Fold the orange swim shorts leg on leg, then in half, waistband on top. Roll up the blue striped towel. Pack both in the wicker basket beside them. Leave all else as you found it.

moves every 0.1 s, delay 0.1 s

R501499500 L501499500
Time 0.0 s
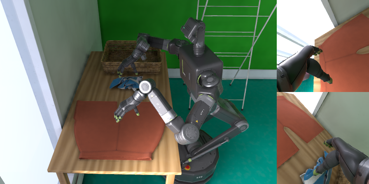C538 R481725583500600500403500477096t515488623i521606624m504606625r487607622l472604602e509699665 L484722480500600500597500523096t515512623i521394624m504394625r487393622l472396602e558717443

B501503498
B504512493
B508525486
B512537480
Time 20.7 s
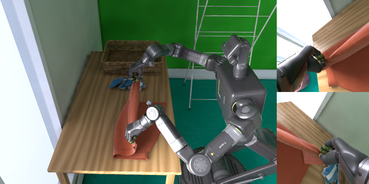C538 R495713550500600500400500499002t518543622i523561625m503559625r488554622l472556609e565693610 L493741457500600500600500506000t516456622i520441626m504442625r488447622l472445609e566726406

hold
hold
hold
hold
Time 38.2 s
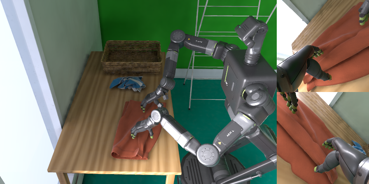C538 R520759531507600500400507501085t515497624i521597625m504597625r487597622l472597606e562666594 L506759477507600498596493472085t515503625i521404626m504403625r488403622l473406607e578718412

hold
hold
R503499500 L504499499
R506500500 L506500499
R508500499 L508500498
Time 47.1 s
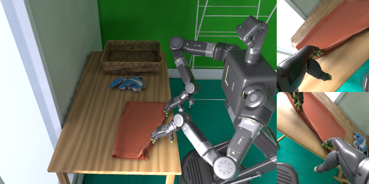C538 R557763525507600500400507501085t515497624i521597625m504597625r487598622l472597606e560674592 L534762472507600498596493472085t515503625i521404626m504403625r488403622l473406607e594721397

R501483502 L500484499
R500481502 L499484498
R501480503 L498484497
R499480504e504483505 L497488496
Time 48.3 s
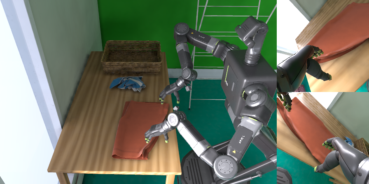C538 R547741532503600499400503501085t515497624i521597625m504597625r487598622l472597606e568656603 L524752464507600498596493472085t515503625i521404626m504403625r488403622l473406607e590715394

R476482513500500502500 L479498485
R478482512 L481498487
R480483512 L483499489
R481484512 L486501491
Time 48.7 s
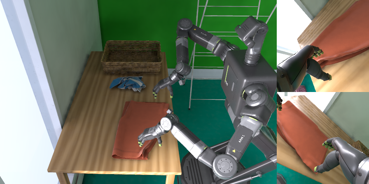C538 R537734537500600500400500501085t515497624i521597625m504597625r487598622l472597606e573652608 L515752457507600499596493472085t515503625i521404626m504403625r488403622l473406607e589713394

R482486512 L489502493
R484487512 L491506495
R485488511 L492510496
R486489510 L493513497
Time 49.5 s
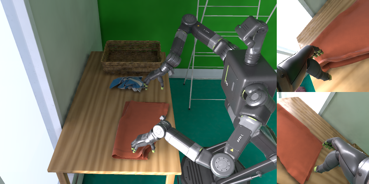C538 R523724546500600500400500501085t515497624i521597625m504597625r487598622l472597606e579647614 L507759453507600498596493472085t515503625i521404626m504403625r488403622l473406607e588714397

hold
hold
hold
L504499499
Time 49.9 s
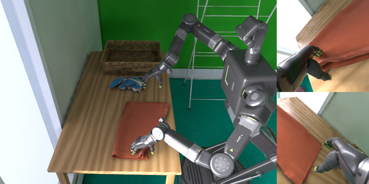C538 R521723548500600499400500501085t515497624i521597625m504597625r487598622l472597606e580647614 L506762453507600498596493472085t515503625i521404626m504403625r488403622l473406607e588715397

L506499499
L508499499
L510499499
L512500498e506497492
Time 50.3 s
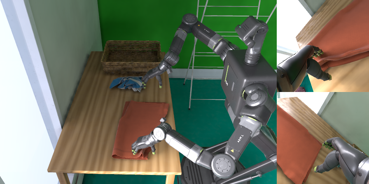C538 R521723548500600500400500501085t515497624i521597625m504597625r487598622l472597606e580647614 L508762452507600498596493472085t515503625i521404626m504403625r488403622l473406607e589715396

L513500498
L513499498
L514499498
L514499498
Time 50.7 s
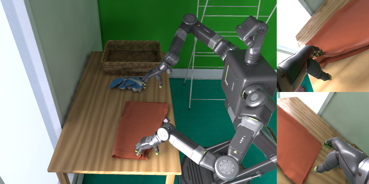C538 R521723547500600500400500501085t515497624i521597625m504597625r487598622l472597606e580647614 L513762451507600498596493472085t515503625i521404626m504403625r488403622l473406607e592714393

L515500498m500501500
L515499497
L514499498
L514500498
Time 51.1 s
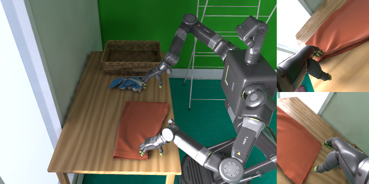C538 R521723547500600500400500501085t515497624i521597625m504597625r487598622l472597606e580647614 L518762451507600498596493472085t515503625i521404626m504403625r488403622l473406607e596714390

L513500499
L512499499m500501500
L511499499
L509499499
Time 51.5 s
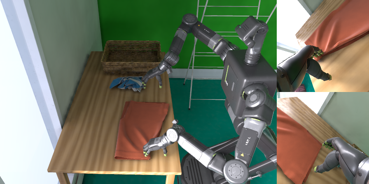C538 R521723547500600500400500501085t515497624i521597625m504597625r487598622l472597606e580647614 L524762450507600498596493472085t515503625i521404626m504403625r488403622l473406607e599713387

L507499499m500501500
L505499499
hold
hold
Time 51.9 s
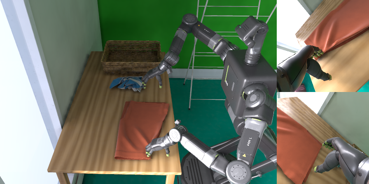C538 R521723547500600500400500501085t515497624i521597625m504597625r487598622l472597606e580647614 L526762449507600498596493472085t515503625i521404626m504404625r488403622l473406607e601713386

hold
L501492501
L502485501500501501500
L502480500500502501500
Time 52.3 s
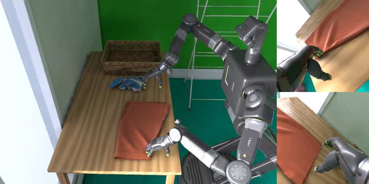C538 R521723547500600500400500501085t515497624i521597625m504597625r487598622l472597606e580647614 L527761449507600499596493472084t515503625i521404626m504404625r488403622l473406607e601713386

L502479499500503501500
L500479499500503502500m500499500
L500480500501504502500
L499481499501506501500
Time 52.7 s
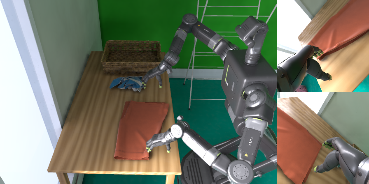C538 R521723547500600500400500501085t515497624i521597625m504597625r487598622l472597606e580647614 L527753449504600498594495468085t515503625i521404626m504404625r488403622l473406607e601709384

L496481497501509501500
L494481496501511502500
L492482496501513502500
L490483495500514501500
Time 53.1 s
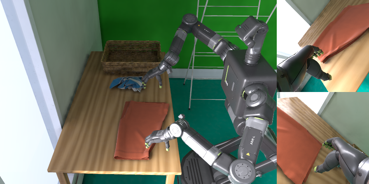C538 R521723547500600500400500501085t515497624i521597625m504597625r487598622l472597606e580647614 L525745448502600499589498455085t515503625i521404626m504403625r488403622l473406607e600706382

L489484495501516501500
L489486495501517501500
L489489495501517501500
L489491496501516501500
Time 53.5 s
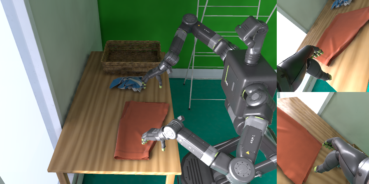C538 R521723547500600500400500501085t515497624i521597625m504597625r487598622l472597606e580647614 L520740446501600500576499436085t515503625i521404626m504403625r488403622l473406607e598702382

L491493497500515501500t500499500i500501500m500501500r500501500l499497499
L491495498500515501500t500496500m500502500
L492496498500516500500t500499499l499499500
L492496498500516500500t500496500i500501500m500502500r500502500
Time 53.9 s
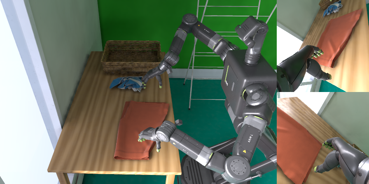C538 R521723547500600500400500501085t515497624i521597625m504597625r487598622l472597606e580647614 L515737444500600500560500420081t516501625i521405626m504404625r488403622l472403606e594702384

L492496498500515500500t500487501i499507500m500505500r500504500l500503501
L492497499500514500500t499498500i500503499m500503500
L493497498500513500500t500495500i500501500r500505500l500503501
L493497499500514501500t500486499i500505501m500505500
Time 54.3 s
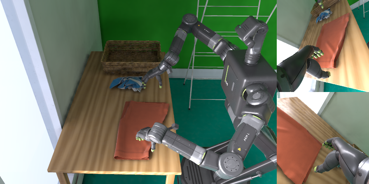C538 R521723547500600500400500501085t515497624i521597625m504597625r487598622l472597606e580647614 L512736444501600501542500409071t515494625i521409625m504408625r488407622l472407607e588702388

L493497499500513501500t500499500i500504500r500503500l500503501
L494498499499512500500t500496500i500505500m500503500r500503500
L495498499499512500500t500506499i500497499m500502500r500501500l500504501
L495498500500511500500i500502499m500502500r500504500
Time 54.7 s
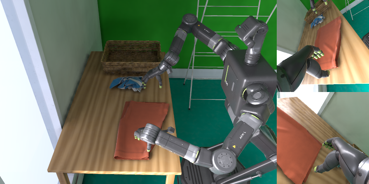C538 R521723547500600500400500501085t515497624i521597625m504597625r487598622l472597606e580647614 L509736443500600500526500404061t515489625i521413626m504412625r488411622l472409608e583701392

L495498500500510500500t500497500i500502500r500505500l500504501
L496499500500509500500t500499500i500501500m500502500r500501500
L497499500500508500500i500501500m500501500r500503500l500503500
L497498500500507501500t500492500i500506500m500503500
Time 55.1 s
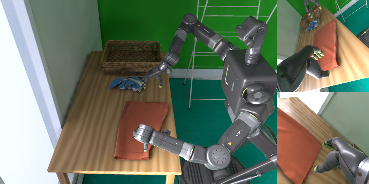C538 R521723547500600500400500501085t515497624i521597625m504597625r487598622l472597606e580647614 L506736443500600500510500400059t515489624i521414625m504415625r488414622l472414610e578700397

L497498500500506501500t500499500i500502500m500502500r500502500
L499499500500504500500t500496500i500502500r500501500
Lt500504500m500502500
Li500501500
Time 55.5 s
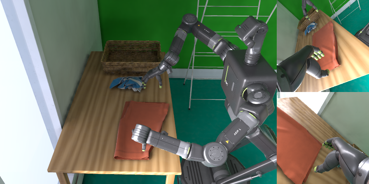C538 R521723547500600500400500501085t515497624i521597625m504597625r487598622l472597606e580647614 L505736443500600501502501400053t515485624i521417625m504417625r488417622l472415609e575699399

Lm500501500
Lt500501500
B504500500
B514501499
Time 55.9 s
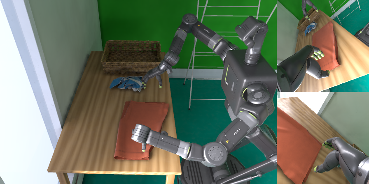C538 R521723547500600500400500501085t515497624i521597625m504597625r487598622l472597606e580647614 L505736443500600501502501400055t515488624i521418625m504418625r488417622l472415609e575699399

B527501498
B539501498
B546502498
B547502498
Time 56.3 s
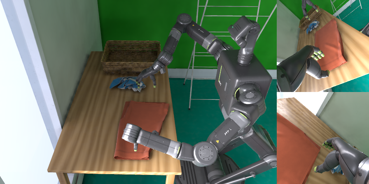C538 R509723548500600500400500502085t515497624i521597625m504597625r487598622l472597606e569647614 L492735443500600501502501400055t515488624i521418625m504418625r488417622l472415609e564699400

B542502498
B532501498
B520501499
hold
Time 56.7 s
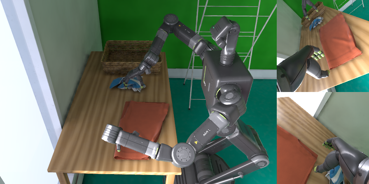C538 R492724548501600500400501502085t515497624i521597625m504597625r487598622l472597606e552647614 L474736443500600501501501400055t515488624i521418625m504418625r488417622l472415609e545699399

hold
hold
hold
hold
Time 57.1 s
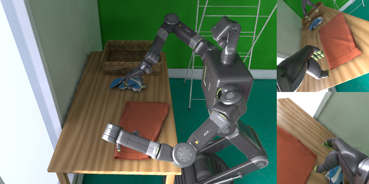C538 R492722548500600500400500502085t515497624i521597625m504597625r487598622l472597606e551647614 L475735443500600501501501400055t515488624i521418625m504418625r488417622l472415609e544699398

hold
hold
hold
hold
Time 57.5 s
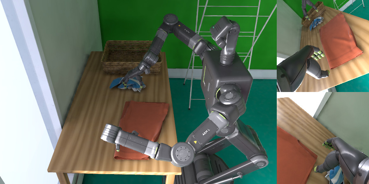C538 R491723548500600500400500502085t515497624i521597625m504597625r487598622l472597606e550647614 L474736443500600500501500400055t515488624i521418625m504418625r488417622l472415609e543699399

hold
hold
R501500499
R503501496498500498500
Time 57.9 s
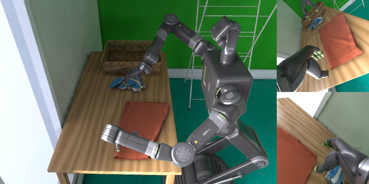C538 R491723548500600500400500502085t515497624i521597625m504597625r487598622l472597606e550647614 L474736443500600501501501400055t515488624i521418625m504418625r488417622l472415609e543699399

R507503491494501496500
R510505485491502495500
R514506479488502493500e496504497
R517507473485503490500e495503496
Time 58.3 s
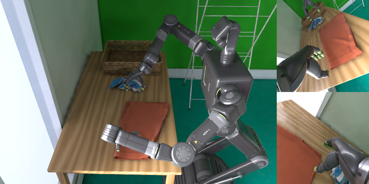C538 R494725543506599490400506504085t515497624i521597625m504597625r487598622l472597606e550648614 L474736443500600500501501400055t515488624i521418625m504418625r488417622l472415609e543699399

R520507468482505487500e494505496
R523505463479506485500e493508495
R525502459476508483500e493511496
R527498455474510480500e493510497
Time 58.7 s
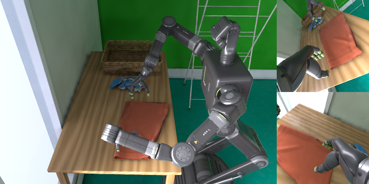C538 R502727530520592467403524506085t515497624i521597625m504597625r487597622l472597606e547650612 L474736443500600501501501400055t515488624i521418625m504418625r488417622l472415609e543699399

R528493453472512477500e492513495
R526487451470514474500e492515494
R523481451468516471500e492517496
R518474452468518469500e491516493
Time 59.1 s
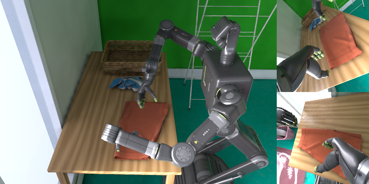C538 R513724508537562431417556506085t515497624i521597625m504597625r487597622l472597606e544655610 L474736443500600501501501400055t515488624i521418625m504418625r488417622l472415609e543699399

R513469454467521466500e491517493
R505464458467523464500e492519494
R496461464467524461500e492522493
R486461471468525459500
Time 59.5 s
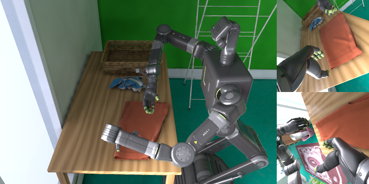C538 R517708486525499403458590488085t515497624i521597625m504597625r487597622l472597606e540662607 L474735443500600501501501400055t515488624i521418625m504418625r488417622l472415609e543699399

R476464479469527458500
R467466487470528458500
R461473494471528458500e495525493
R458481501472528459500
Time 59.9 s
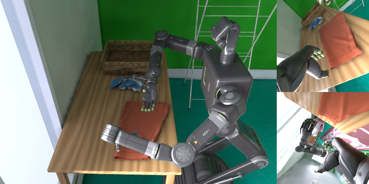C538 R504692478472457414503589454085t515497624i521597625m504597625r487597622l472597606e537670604 L474736443500600501501501400055t515488624i521418625m504418625r488417622l472415609e543699399

R456491509474528458500
R457499514475528458500e497525492
R460508518477528458500e498527491
R465517520479527458500e499526491
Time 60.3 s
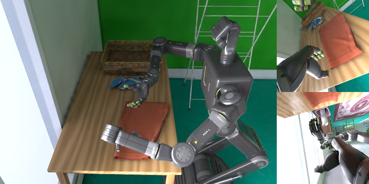C538 R483689483419465453522556420085t515497624i521597625m504597625r487597622l472597606e535680600 L474736443500600501501501400055t515488624i521418625m504418625r488417622l472415609e543699399

R473523521481525459500e500522491
R482529521484523460500e500522491
R490532519486522460500e501522491
R499535516487520460500e501521491
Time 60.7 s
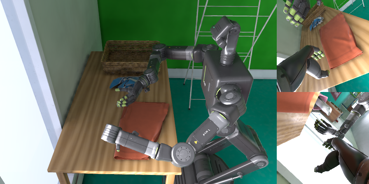C538 R472702493401514490513521403085t515497624i521597625m504597625r487597622l472597606e535689597 L474736443500600501501501400055t515488624i521418625m504418625r488417622l472415609e544699399

R506533514489518461500e502519492
R514533512490515462500e502519492
R520529508492513464500e503517493
R524526506493510466500e503516493
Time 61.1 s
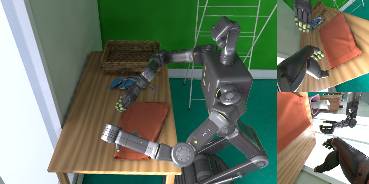C538 R476718499424564506495503400085t515497624i521597625m504597625r487597622l472597606e536698593 L474736443500600501501501400055t515488624i521418625m504418625r488417622l472415609e543699399

R526520504494508468500e503514493
R528516503495506470500e503514494
R528511502495505473500e503512494
R527508501496504476500e504512495
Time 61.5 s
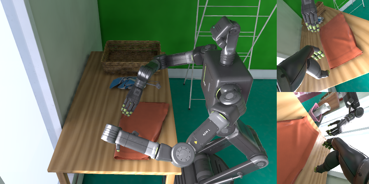C538 R488728500460592506484499401085t515497624i521597625m504597625r487597622l472597606e537704591 L474736443500600501501501400055t515488624i521418625m504418625r488417622l472415609e544699399

R525505501497502479500e503510495
R523503501497501482500e503508496
R518501502498500485500e502507497
R515499502498500488500
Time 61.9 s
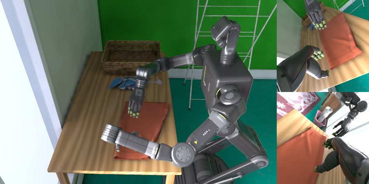C538 R499731500488599502481500402085t515497624i521597625m504597625r487597622l472597606e539708589 L474736443500600501501501400055t515488624i521418625m504418625r488417622l472415609e544699399

R512499501499500491500
R507498501499500495500
R504499501499500497500
hold
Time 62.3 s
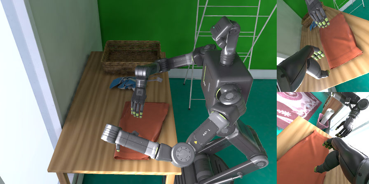C538 R503731500499600500481500402085t515497624i521597625m504597625r487597622l472597606e539710588 L474736443500600501501501400055t515488624i521418625m504418625r488417622l472415609e543699399

R501499501500500500500
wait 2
R501500494500499500500t500502500i500498500m500498500r500498500l500499501 L501501502
R502500487500498500500t500506501i500496501r500495500l500496502 L502503503
R502501481501498500500t500502500i500498500m500497500r500498500l500499501 L502505504501501500500
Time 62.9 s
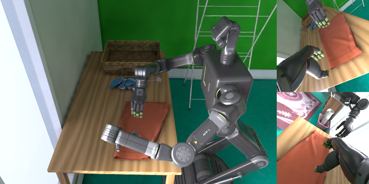C538 R503731500500600500481500402085t515497624i521597625m504597625r487597622l472597606e539710588 L474736443500600501501501400055t515488624i521418625m504418625r488417622l472415609e543699399

R501502479501498501500t500504500i500495500m500495500r500495500l500498501 L502506504
R502503477500497501500i500497499m500495500r500496500l500496501 L502507505501501500500
R502504475500496500500t500503500i500496500m500495501r500495500l500495502 L503508505
R502506473501496500500t500503500i500495500m500495500r500495500 L503508505501501500500
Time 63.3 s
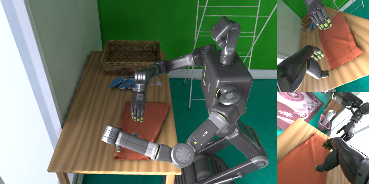C538 R504732491500600501485501401074t515502625i521591625m504592625r488591622l472593608e536710580 L474739445500600502500502400055t515488624i521418625m504418625r488417622l472415609e544701400

R502508471501497500500t500503500i500494500m500495500r500495500l500495501 L502509505
R502510471500497500500t500503500i500495500m500495500r500495500 L502510505501501500500
R502510471500497501500t500503500i500495500m500495500r500496500l500496500 L502511505
R502512471501497501500t500503500i500497500 L502511505
